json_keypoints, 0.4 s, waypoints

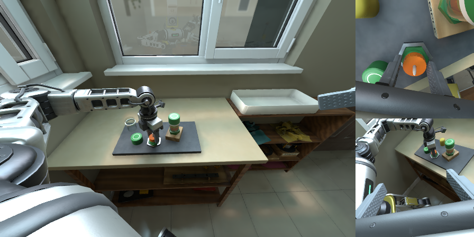R 277 -58 398, -1 86 -52, 98 -10 -19, 110. L 379 331 54, 0 0 -100, -24 -97 0, 46. Camera 114 43 468, 67 39 -63, 51 -86 0
{"right": {"points": [278.4, -161.0, 460.5, 213.5, -52.0, 410.4, 340.5, -64.8, 386.2]}, "left": {"points": [379.4, 331.6, 174.4, 371.3, 299.0, 54.5, 387.5, 363.3, 54.3]}}

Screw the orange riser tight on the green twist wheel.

{"right": {"points": [278.4, -160.9, 460.4, 213.4, -51.9, 410.3, 340.5, -64.7, 386.2]}, "left": {"points": [378.9, 331.6, 174.4, 399.4, 305.0, 54.5, 359.2, 357.7, 54.3]}}
